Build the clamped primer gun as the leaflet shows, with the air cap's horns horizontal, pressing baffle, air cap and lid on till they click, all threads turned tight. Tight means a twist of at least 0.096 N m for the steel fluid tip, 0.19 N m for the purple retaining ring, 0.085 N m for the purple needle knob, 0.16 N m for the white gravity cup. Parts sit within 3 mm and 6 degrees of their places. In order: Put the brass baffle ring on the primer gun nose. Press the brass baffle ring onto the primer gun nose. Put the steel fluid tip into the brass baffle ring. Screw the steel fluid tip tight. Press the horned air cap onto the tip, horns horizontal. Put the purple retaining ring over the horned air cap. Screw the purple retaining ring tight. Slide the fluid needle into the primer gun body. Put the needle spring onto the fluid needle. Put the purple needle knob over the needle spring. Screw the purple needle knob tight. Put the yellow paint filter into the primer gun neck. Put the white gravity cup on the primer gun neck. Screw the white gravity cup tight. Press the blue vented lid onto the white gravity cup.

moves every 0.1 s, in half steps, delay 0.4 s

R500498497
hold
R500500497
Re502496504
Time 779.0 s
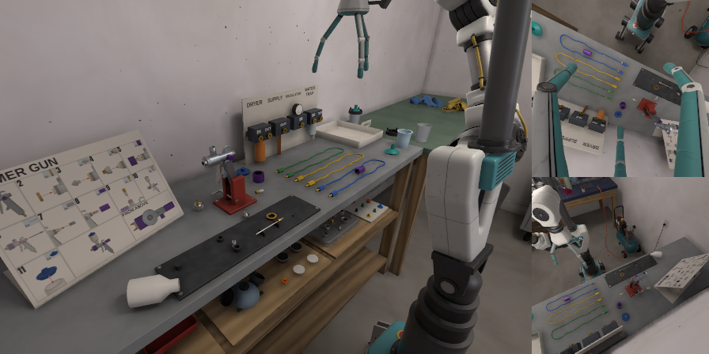C528 R556528471500600500420500440175t500404700i583548700m417548700e641489473

hold
Re505488504
Re506486505
Re508480506
R498500496e508478506
Re508476506
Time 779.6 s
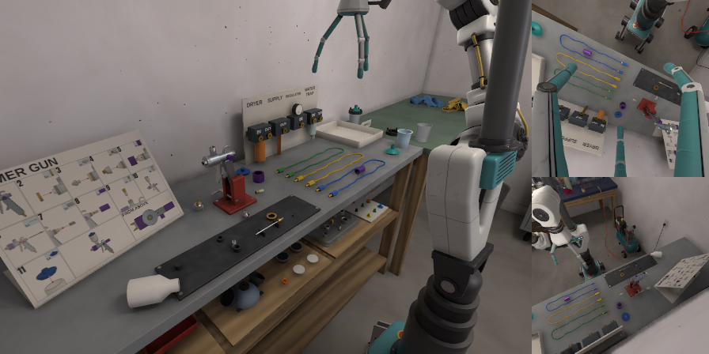C528 R556529471500600500420500440175t500404700i583548700m417548700e642488473

Re508474506
Re511470506
Re511468506
Re511466506
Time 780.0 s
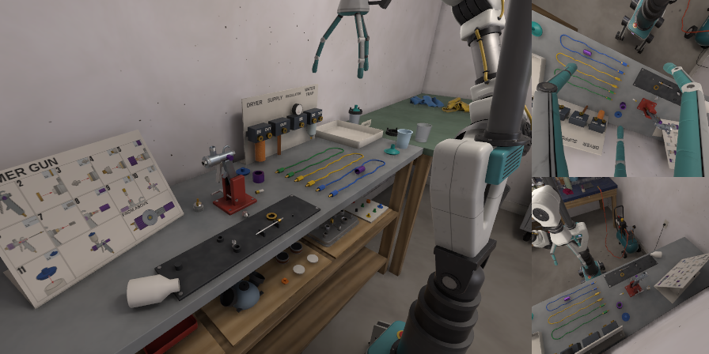C528 R556529471500600500420500440175t500404700i583548700m417548700e643484474

R500500497e511464506
Re512462507
Re511460508
Re511458508
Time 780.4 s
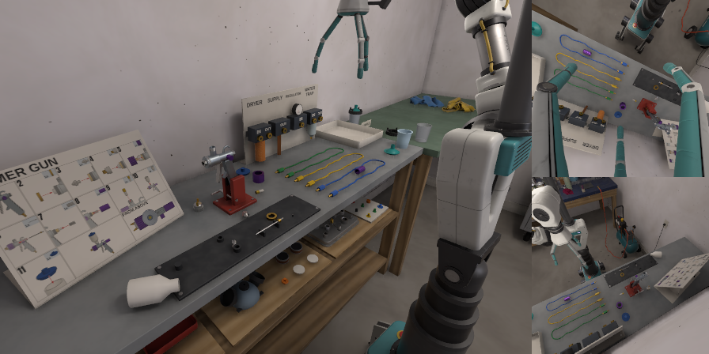C528 R556529471500600500420500440175t500404700i583548700m417548700e644479474

Re510458507
Re508458509
Re508458509
Re507458510
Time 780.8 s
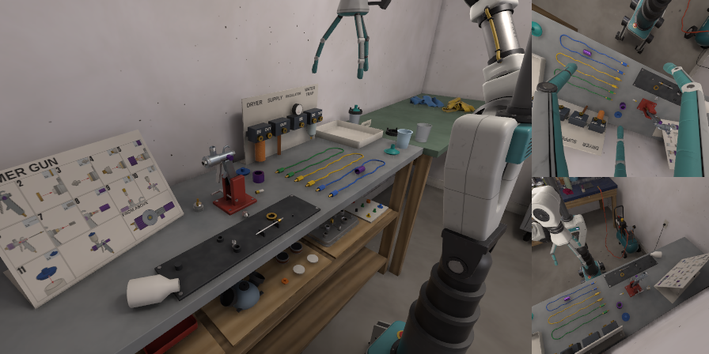C528 R556529471500600500420500440175t500404700i583548700m417548700e646472474

Re507458510
Re506458509
Re504458511
Re504458511
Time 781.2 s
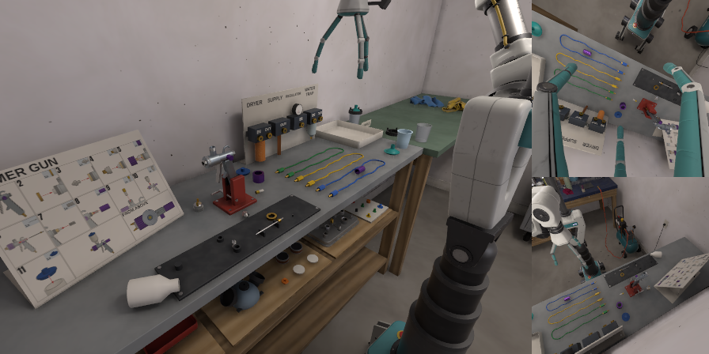C528 R556529471500600500420500440175t500404700i583548700m417548700e647465475

Re504458511
R501498496e503458512
Re502458511
Re500458513
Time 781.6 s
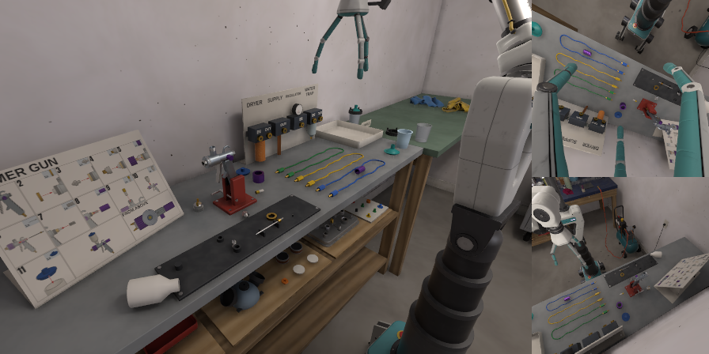C528 R556529471500600500420500440175t500404700i583548700m417548700e647458476

Re499458512
Re499458512
Re498458513
Re498458513
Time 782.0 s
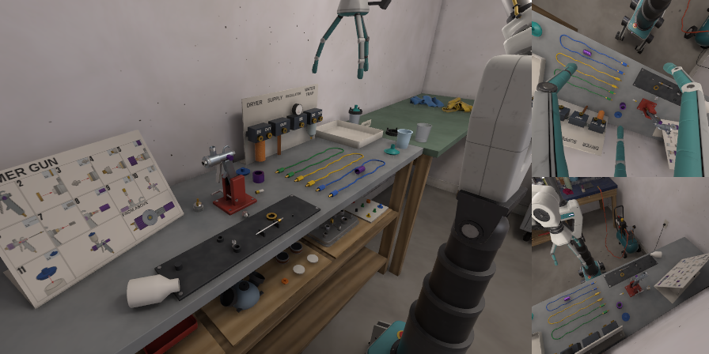C528 R556529471500600500420500440175t500404700i583548700m417548700e647451478

R500496497e498458513
Re496458512
Re495460514
Re494464511
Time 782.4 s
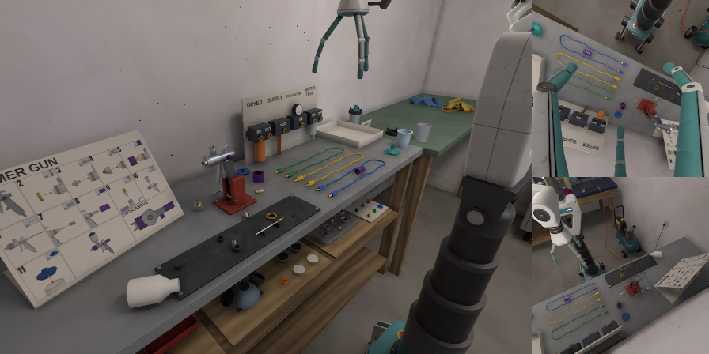C528 R556529471500600500420500440175t500404700i583548700m417548700e646444479

Re496470509
Re496476509
R499496494e498480509
Re498484509
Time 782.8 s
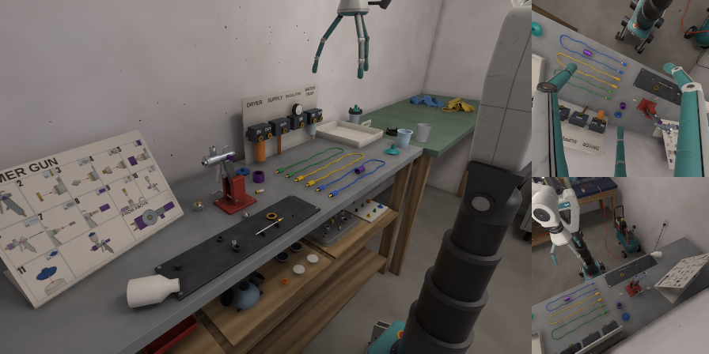C528 R556529471500600500420500440175t500404700i583548700m417548700e645437481

hold
Re501490506
hold
hold
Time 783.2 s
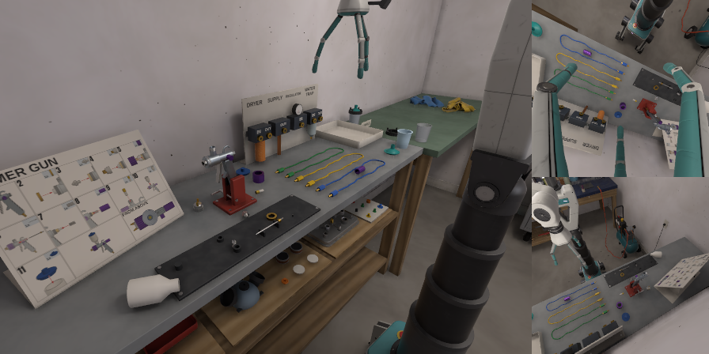C528 R556529471500600500420500440175t500404700i583548700m417548700e644433482

hold
hold
hold
B500501504
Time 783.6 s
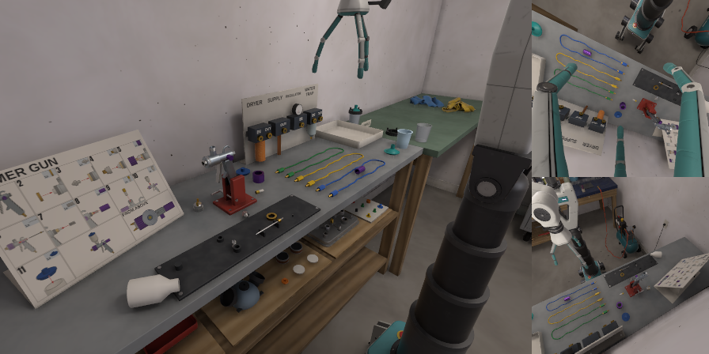C528 R556529471500600500420500440175t500404700i583548700m417548700e644432482

B499503513
B498505524
B497508534
B497510544
B496512553
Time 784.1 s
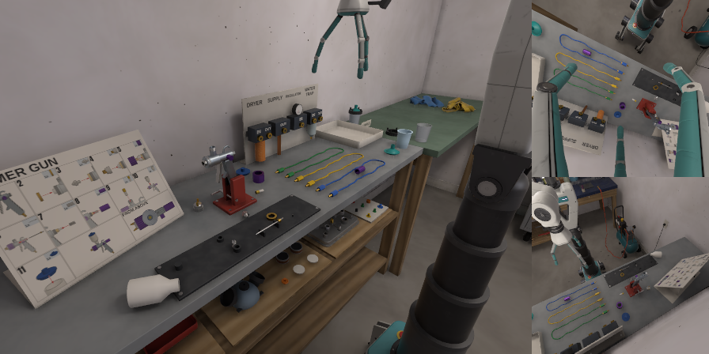C528 R555529470500600500421500439175t500404700i583548700m417548700e642432482

B495514561
B495516568
B494516573
B494517577
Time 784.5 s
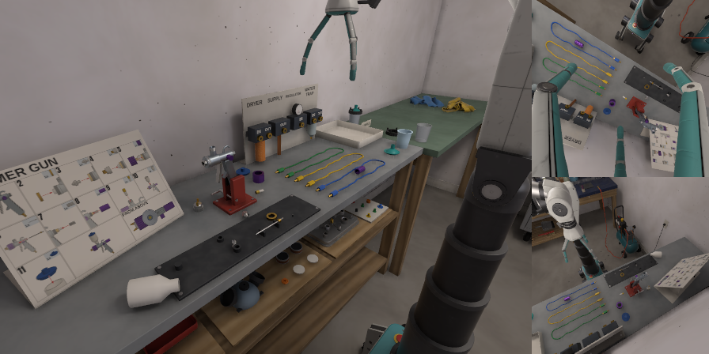C528 R542529458500600500429500429175t500404700i583548700m417548700e626431480

B493518580
B493518582
B493518582
B494518579
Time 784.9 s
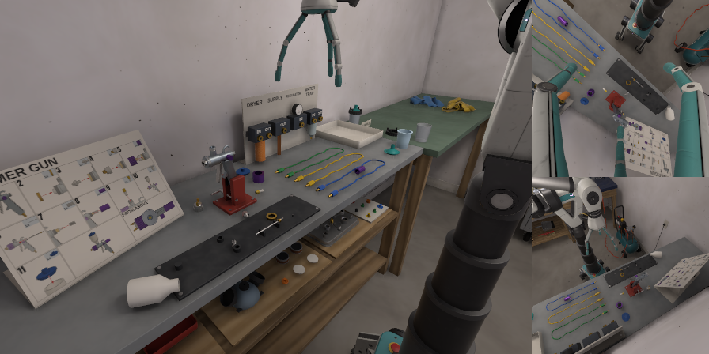C528 R523529433500600500446500416175t500404700i583548700m417548700e601431473

B494517576
B494516571
B495514565
B495513558
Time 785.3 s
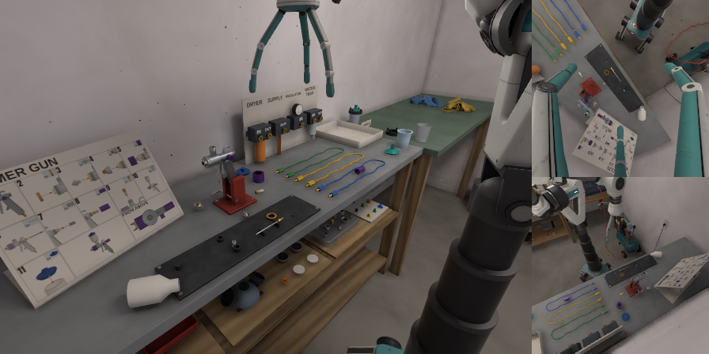C528 R509529402500600500467500406175t500404700i583548700m417548700e576431459

B496511549
B497509540
B498506530
B499504519
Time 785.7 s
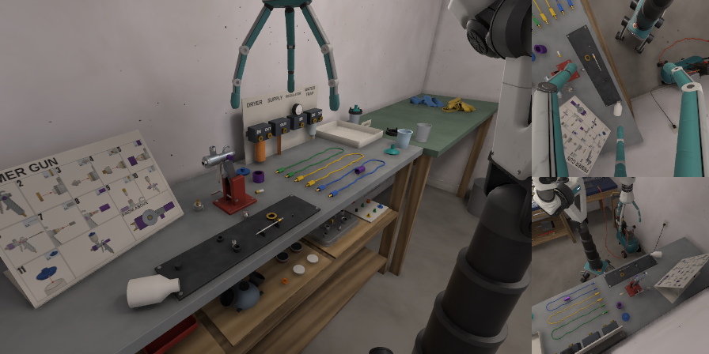C528 R504529374500600500486500401175t500404700i583548700m417548700e558431444

B499502508
hold
hold
hold
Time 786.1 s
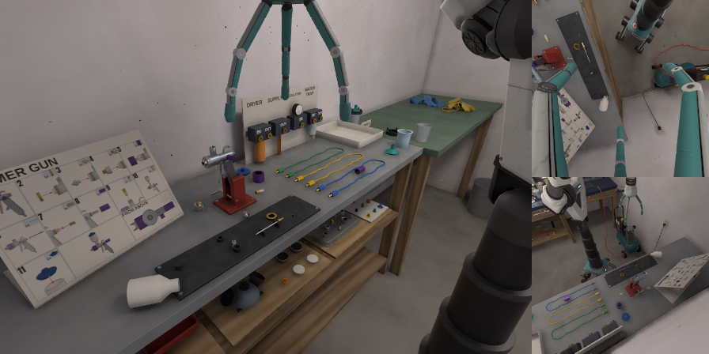C528 R503529360500600500496500400175t500404700i583548700m417548700e550432436

hold
hold
R502506521500494500500t500505500i496498500m504498500
R500514550500488500500t500510500i491495500m509495500
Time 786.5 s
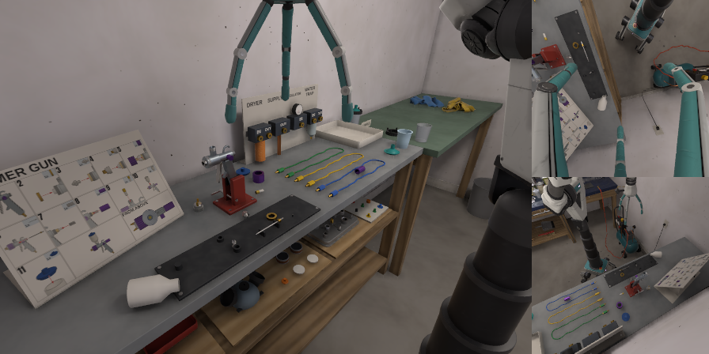C528 R503528361500600500496500400175t500404700i583548700m417548700e550432435

R497524588500482500500t500512500i490494500m510494500e518532579
R494532614500476500500t500511500i491494500m509494500e526540595
R494540634500472500500t500511500i491495500m509495500e534550608
R496550642502468501500t500511500i490495500m510495500e537560613
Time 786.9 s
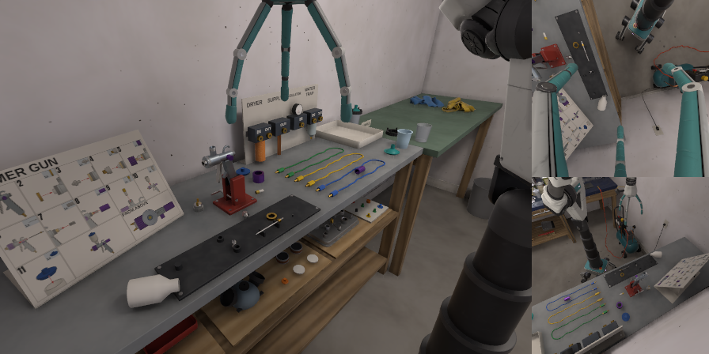C528 R503529363500600500498500400169t500409700i579545700m421545700e550433438

R496570635502466501500t500511500i490495500m510495500e532570604
R495594619502464501500t500511500i490494500m510494500e522582594
R497616598502464501500t500511500i491494500m509494500e505604586
R498634579502464501500t500511500i490494500m510494500e494624581
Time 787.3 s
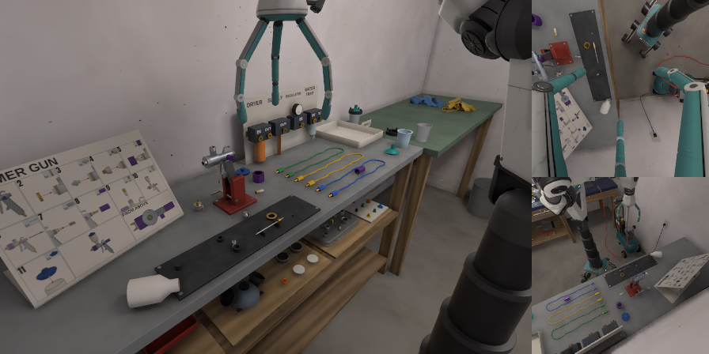C528 R501535383500600499513499401139t500424700i566538700m434538700e555440454

R498642569502466501500t500511500i490494500m510494500e493628572
R498646566502466501500t500511500i490494500m510494500e499632567
R498646566502466501500t500511500i490494500m510494500e505624556
R501646566502466501500t500512500i490494500m510494500e511624551
